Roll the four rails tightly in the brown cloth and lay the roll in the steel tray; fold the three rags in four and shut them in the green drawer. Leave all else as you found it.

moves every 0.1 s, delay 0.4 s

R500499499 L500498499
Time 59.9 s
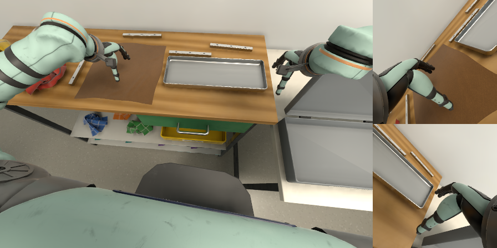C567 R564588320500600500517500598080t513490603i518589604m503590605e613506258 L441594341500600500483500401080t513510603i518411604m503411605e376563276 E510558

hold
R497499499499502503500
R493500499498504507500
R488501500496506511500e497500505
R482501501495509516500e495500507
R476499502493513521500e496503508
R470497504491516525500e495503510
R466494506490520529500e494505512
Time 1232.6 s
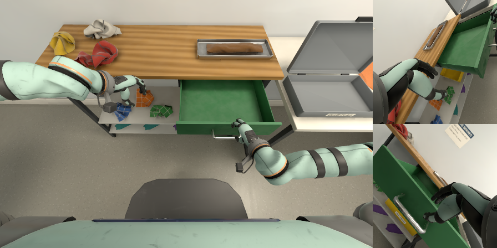C561 R547628307492590542480457588034t513516604i518563605m503563605e623565264 L456597323509600504446508416042t513488604i518433605m503432605e375534271 E500555

R502473512494487496500 L480499487500511502500t500501500
R502472513493487496500 L479499487500510502500t500498500i500502500
R501472513493486496500 L479500487500510502500t500493499i500505499m500502499
R501473513493486496500e491465504 L480500488500511501500t500498500i500502500m500501500
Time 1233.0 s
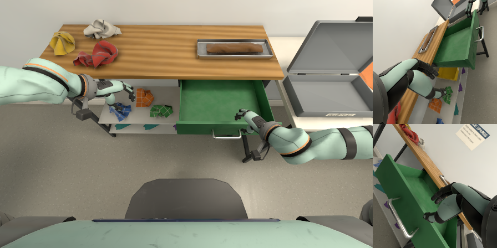C561 R549618311489595528464469588034t513516604i518563605m503563605e626547263 L447597318507600503434507425037t513485604i518435605m503434605e370530261 E500555

R501473513493486495500 L480499488500511501500t500501500i500499500m500501500
R501472513494486495500 L480499488500510502500t500502501i500499501m500501501
R501472513494487496500e486469507 L480499487500510502500
R501477510495490497500e489480506 L485499490500508501500
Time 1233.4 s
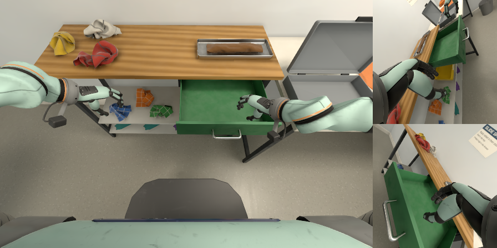C561 R550606316491598517445481581034t513516604i518563605m503563605e625532262 L438597312505600503423505436035t513484604i518437605m503435605e368527251 E500555

R500488503e494491504 L493499495
L499499498
hold
R500499499
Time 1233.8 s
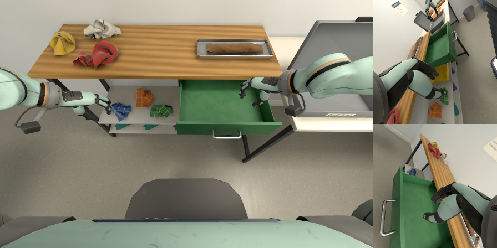C561 R551595322495600505429492570034t513516604i518563605m503563605e620517264 L429597307503600502414504449035t513484605i518437606m503437605e367524243 E500555

hold
hold
B502506500
B506516500
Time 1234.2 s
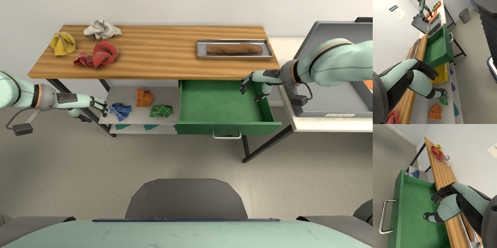C561 R551593323496600503426495567034t513516604i518563605m503563605e619515265 L427598306503600502412504452034t513484605i518437606m503437606e367524242 E500555

B511528500
R494499501500499499500 B515538501
B519546501
B521553501
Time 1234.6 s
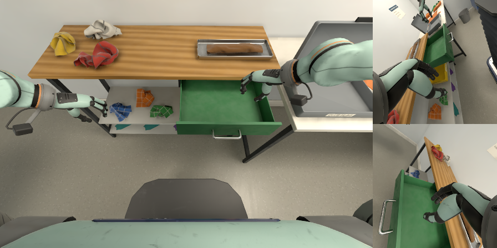C561 R550593323495600503426495567034t513516604i518563605m503563605e618515265 L427597306503600502412503452034t513484605i518437606m503437606e366524242 E500555

L499498499500501500500 B522557501
R500498498 B523558501
B523558501
B522556501
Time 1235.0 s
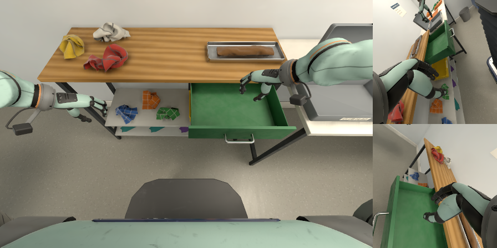C561 R550593324496600503425495566034t513516604i518563605m503563605e617514266 L427598307503600502412504452034t513484605i518437606m503437606e366524242 E500555

B520550501
B516542500
B513533500
B509523501
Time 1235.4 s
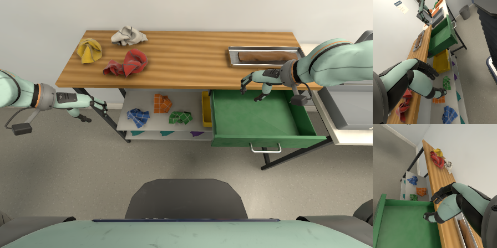C561 R551593323496600503425495566034t513516604i518563605m503563605e616515266 L427598306503600502412504453034t513484605i518437606m503437606e364524243 E500555

B504511501
B505503500
B514501500
B527501500
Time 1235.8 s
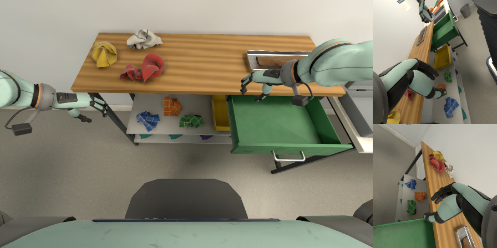C562 R552593323496600503425495566034t513516604i518563605m503563605e621515264 L428598306504600502412504453034t513484605i518437606m503437606e369524241 E500555

B538502501
B548504501
B555505501
B558505501
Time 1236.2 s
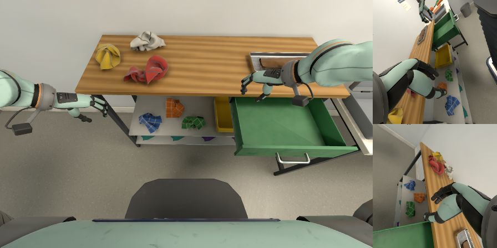C561 R551592324496600504425494566034t513516604i518563605m503563605e619515267 L427597307503600503412504453034t513484605i518437606m503437606e367524244 E500555

L501498498 B558505501
B556505501
B552505501
B544504501
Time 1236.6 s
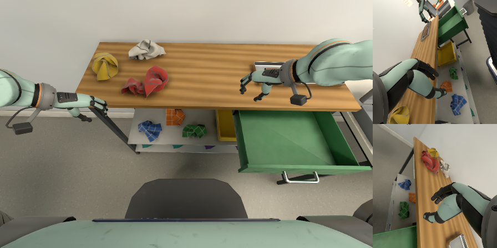C561 R551593323496600503425495566034t513516604i518563605m503563605e619515268 L427598306503600502412504453034t513484605i518437606m503437606e367524245 E500555

B533503501
B521502500
B509501500
hold
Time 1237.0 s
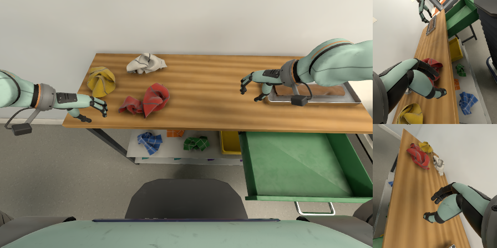C562 R551593323496600503425495566034t513516604i518563605m503563605e618514266 L427598306503600502412503453034t513484605i518437606m503437606e367524243 E500555

hold
hold
hold
hold
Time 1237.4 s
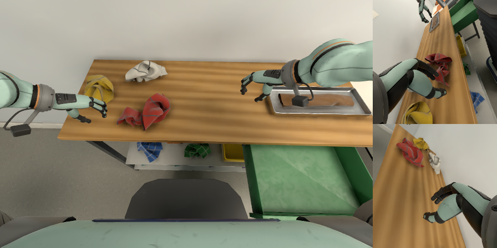C562 R551593322496600503425495566034t513516604i518563605m503563605e619514262 L427598305503600502412504453034t513484605i518437606m503437606e367524239 E500555

hold
hold
hold
E500492
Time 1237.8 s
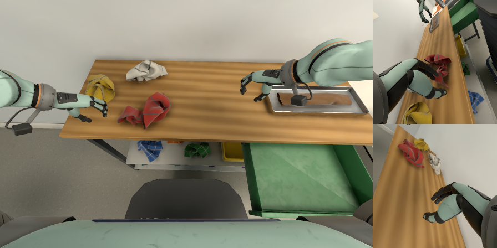C561 R551593324496600503425495566034t513516604i518563605m503563605e619515266 L427598306503600502412504453034t513484605i518437606m503437606e367524243 E500555

E500469
E500436
E500404
E500384
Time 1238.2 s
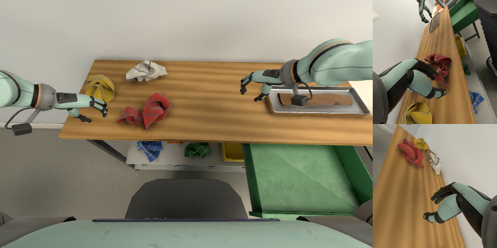C561 R551593323496600503425495566034t513516604i518563605m503563605e619515265 L427598306503600502412504453034t513484605i518437606m503437606e367524242 E500555

E500381
E500396
R500499499 E500426
hold
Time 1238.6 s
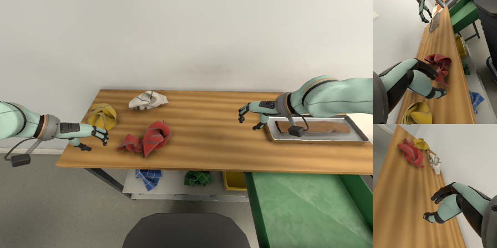C545 R551599319496600503425495566034t513516604i518563605m503563605e619521261 L427604302503600502412504453034t513484605i518437606m503437606e367531237 E500538

hold
hold
hold
hold
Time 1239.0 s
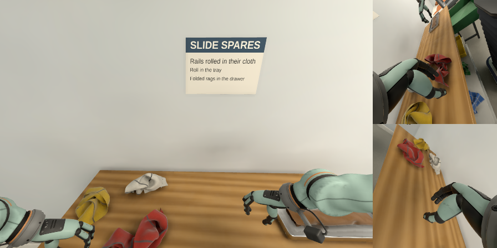C522 R551609317496600503425495566034t513516604i518563605m503563605e619531259 L427614299503600502412504453034t513484605i518437606m503437606e367541235 E500515

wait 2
E500508
E500532
E500565
E500596
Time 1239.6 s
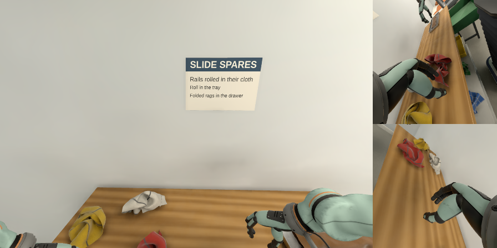C518 R551611317496600503425495566034t513516604i518563605m503563605e619533259 L427616299503600502412504453034t513484605i518437606m503437606e367542235 E500512

E500616
E500619
E500604
E500573
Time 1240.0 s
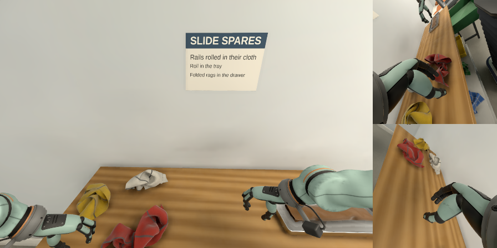C528 R551607317496600503425495566034t513516604i518563605m503563605e619528259 L427611300503600502412504453034t513484605i518437606m503437606e367538235 E500522

hold
hold
hold
hold
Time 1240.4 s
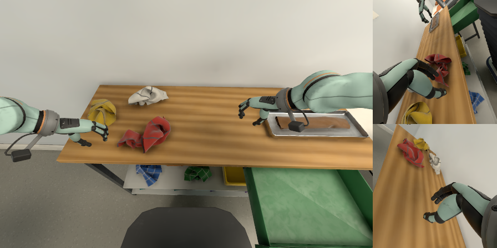C556 R551595322496600503425495566034t513516604i518563605m503563605e619516263 L427600305503600502412504453034t513484605i518437606m503437606e367526240 E500550

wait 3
R483500494503497500500i500499500m500499500
R466501490505494499500t500501500i499500500m500501500
R460501488506492499500t500505500i500497500m500499500
R460501488506492500500t500501500i500499500m500499500
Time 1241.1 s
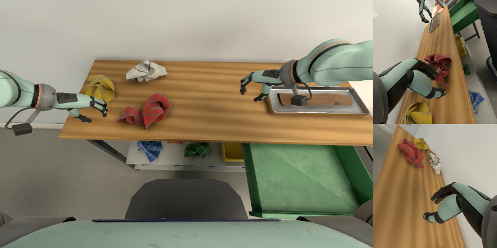C561 R551593323496600503425495566034t513516604i518563605m503563605e619515265 L427598306503600502412504453034t513484605i518437606m503437606e367524242 E500555

R462501488506493500500t500506499i500496499m500498500
R462501488506493500500t500499500i500499500
R462502488506493500500
R461502488506492500500t500498500i500502500m500501500
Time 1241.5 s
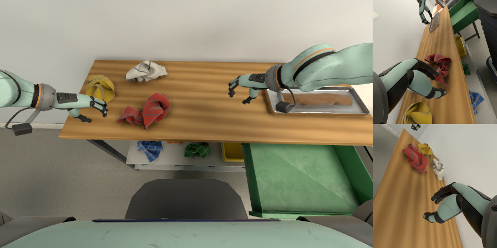C561 R539594321497600509420492560033t513517604i517562605m503563605e615515272 L427598306503600502412503453034t513484605i518437606m503437606e367524242 E500555

R461502488506492499500t500499500i500501500m500499500
R462501488507493499500t500501500i500499500e469510527
R462501488507493500500t500505500i500497500 Le500501502
R462502489506492500500t500501500i500499500m500499500
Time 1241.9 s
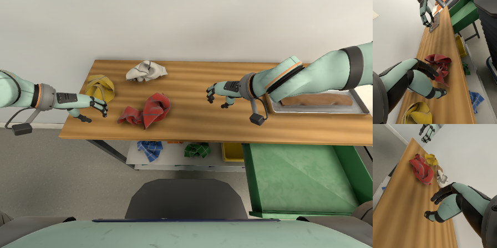C561 R519595316496598518413488548029t513519604i518560605m504561605e605523286 L427598306503600502412503453034t513484605i518437606m503437606e367524242 E500555

R463504488506492500500t500506499i500497500m500498500
R465511488507492499500t500499500i500501500m500501500
R465512489507491499500t500498500m500499500
R464512489507491499500i500501500
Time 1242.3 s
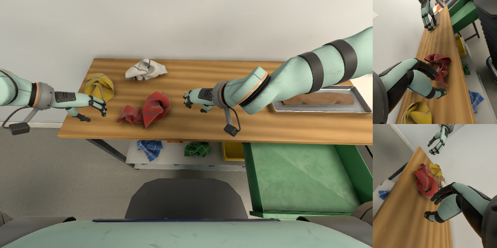C561 R502596311495596527408485537026t513521604i518559605m504560605e591526297 L427597306503600502412504453034t513484605i518437606m503437606e367524241 E500555

R464511488508491499500
R465511488508491498500i500501500m500501500e460513508
R465511488507491498500t500504500i500498500m500499500e460511505
R467511490507492499500t500501500i500499500m500500501e463512502
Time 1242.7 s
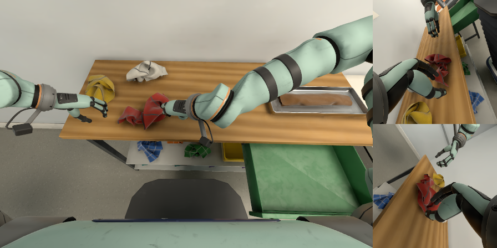C561 R488600308494594534404484525025t513521604i518559605m504560605e579533304 L427598306503600502412504453034t513484605i518437606m503437606e367524242 E500555

R478510495505494500500t501506499i500497499m500498499
R489509499503496500500t500498500i500501500m500500501
R494508501503497500500m499500500
R494507502503498500500i500501501m500501501
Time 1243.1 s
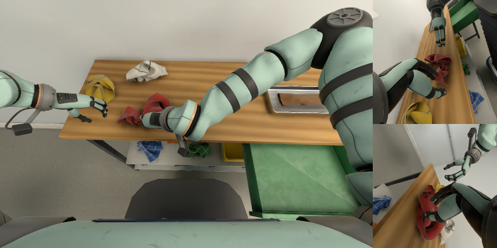C561 R471605303491590544402485510026t513520604i518559605m504559605e561539307 L427598306503600502412504453034t513484605i518437606m503437606e367524242 E500555

R494508502502498499500
R494507502502498499500
R496503500
hold
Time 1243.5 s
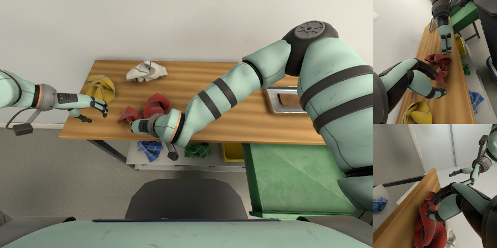C561 R464610303488587549401486502024t513521604i518558605m503559605e554543308 L427598306503600502412504453034t513484605i518437606m503437606e367524242 E500555

hold
hold
hold
hold
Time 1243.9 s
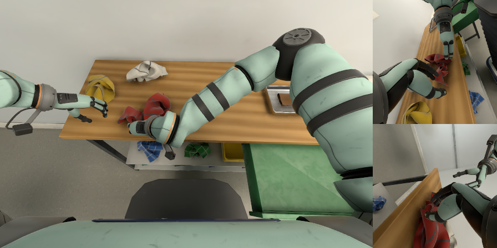C561 R461613304488586550401487500026t513520604i518558605m504559606e551545307 L427598306503600502412504453034t513484605i518437606m503437606e367524242 E500555

R502499500
hold
hold
hold
R500503501
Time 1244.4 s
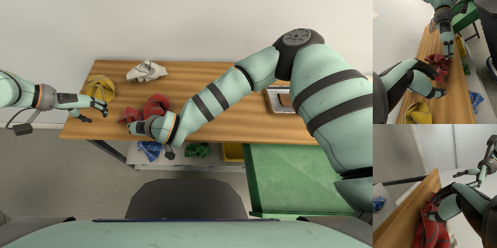C561 R461613304488586550401487500026t513520604i518558605m504559606e551546307 L427598306503600502412504453034t513484605i518437606m503437606e367524242 E500555

R499507504
R499508505
R500508505
R500509505
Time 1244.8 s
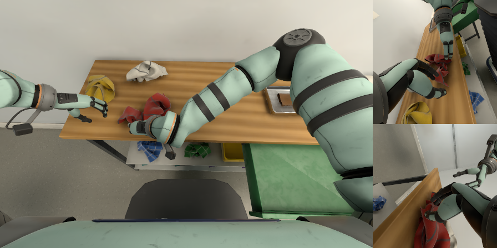C561 R461614304488586550401487500026t513520604i518558605m504559606e551546307 L427598306503600502412504453034t513484605i518437606m503437606e367524242 E500555

R500509504
R500508505
R499507504
R500504502
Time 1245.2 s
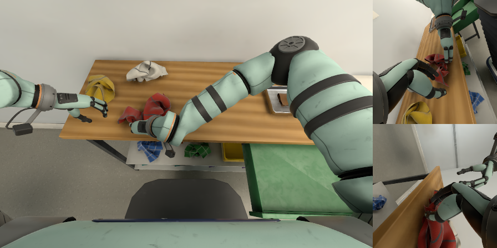C561 R460619307488586550401487500026t513520604i518558605m504559606e551550307 L427598306503600502412504453034t513484605i518437606m503437606e367524242 E500555

R501500500
hold
Rt500502501i500497500m500496500
Rt500504501i500494500m500494500
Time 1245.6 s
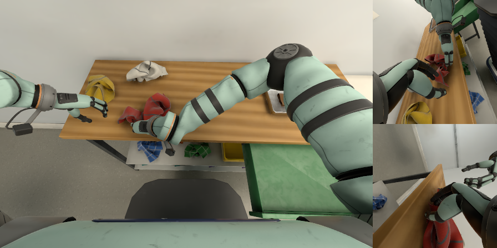C561 R460622309488586550401487500026t513520604i518558605m504559606e551552307 L427598306503600502412504453034t513484605i518437606m503437606e367524242 E500555

Rt500505500m500494499
Rt500506500i500496500
Rt500506499i500496499m500497499
Rt501513496i500492497m500495498
Rt502520492i499487495m500492497
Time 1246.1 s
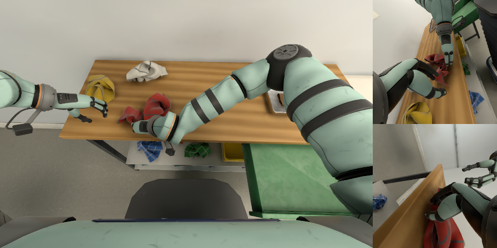C561 R460622309488586550401487500022t513521605i518556606m504556606e551552307 L427598306503600502412504453034t513484605i518437606m503437606e367524242 E500555

Rt502518493i499488496
Rt501512495
Rm500497500
Rt502511495i500491496
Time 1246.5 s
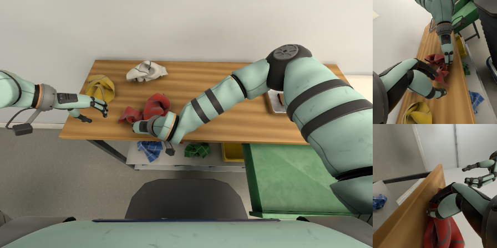C561 R460622309488586550401487500004t513532603i517547604m504550604e551552307 L427598306503600502412504453034t513484605i518437606m503437606e367524242 E500555

Rt502512495i500490496m500496499
hold
hold
Rt504512495m501495498
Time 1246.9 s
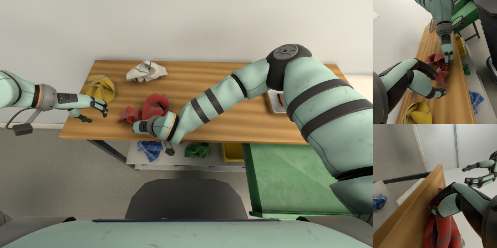C561 R460622309488586550401487500000t513537601i517545604m503546603e551552307 L427598306503600502412504453034t513484605i518437606m503437606e367524242 E500555

Ri500492496
hold
R502497499
R503494499e500493501
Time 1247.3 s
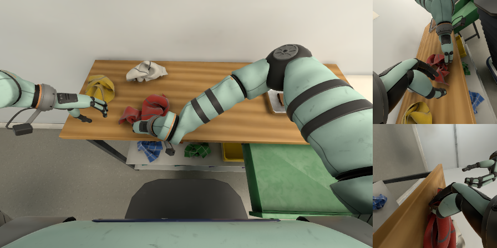C561 R460622309488586550401487500000t511538601i517543603m503546604e551552307 L427598306503600502412504453034t513484605i518437606m503437606e367524242 E500555

R504490500
R505488500
R506488500
R506488500
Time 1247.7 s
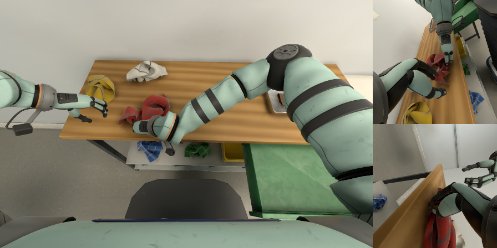C561 R460622309488586550401487500000t512538601i518543603m504546604e551552307 L427598306503600502412504453034t513484605i518437606m503437606e367524242 E500555

R506489500
R511489501497501500500
R515488502495502499500
R517488503495502499500
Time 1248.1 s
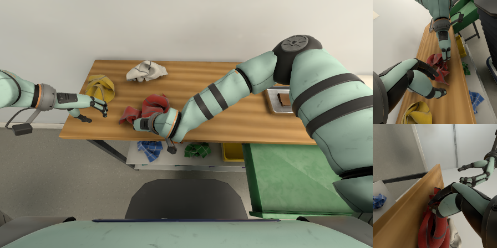C561 R462618309488586550401487500000t512538601i518543603m504546604e553548307 L427598306503600502412504453034t513484605i518437606m503437606e367524242 E500555

R518489503494502498500i499492497
R518489503494502498500e513477499
R517488503494502499500t503512495e513478498
R517488503494502499500i499492496m500494498e513479497
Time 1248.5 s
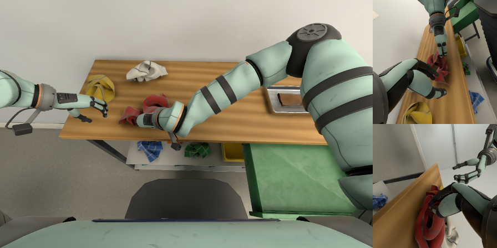C561 R467613310490588547401487502000t512538601i518543603m504546604e559541308 L427598306503600502412504453034t513484605i518437606m503437606e367524242 E500555

R516489503495502498500
R510493501497501499500t503513494i498491496
R503497499
Rm500494497
